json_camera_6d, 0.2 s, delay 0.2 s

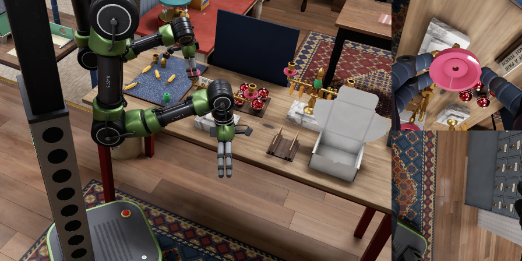R 97 119 1330, 6 100 4, -17 5 -98, 126, tips 0 -75 146, 12 74 147, -12 74 147. L -10 -241 1768, 16 76 63, 2 -64 77, 48, tips 0 32 145, 12 -33 147, -12 -32 147. Base. Camera 1221, 5 -75 -66
{"right": {"position": [0.097, 0.119, 1.330], "rotation": [0.983, -0.051, -0.175, -0.172, 0.054, -0.984], "gripper": 0.126, "thumb": [0.000, -0.075, 0.146], "index": [0.012, 0.074, 0.147], "middle": [-0.012, 0.074, 0.147]}, "left": {"position": [-0.010, -0.241, 1.768], "rotation": [-0.986, 0.114, 0.118, 0.017, -0.644, 0.765], "gripper": 0.048, "thumb": [0.000, 0.032, 0.145], "index": [0.012, -0.033, 0.147], "middle": [-0.012, -0.032, 0.147]}, "base": [0.000, 0.000, 0.000]}

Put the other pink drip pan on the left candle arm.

{"right": {"position": [0.098, 0.119, 1.331], "rotation": [0.983, -0.051, -0.175, -0.172, 0.054, -0.984], "gripper": 0.126, "thumb": [0.000, -0.075, 0.146], "index": [0.012, 0.074, 0.147], "middle": [-0.012, 0.074, 0.147]}, "left": {"position": [-0.010, -0.226, 1.780], "rotation": [-0.986, 0.114, 0.118, 0.017, -0.644, 0.765], "gripper": 0.033, "thumb": [0.000, 0.019, 0.142], "index": [0.012, -0.022, 0.145], "middle": [-0.012, -0.022, 0.145]}, "base": [0.000, 0.000, 0.000]}
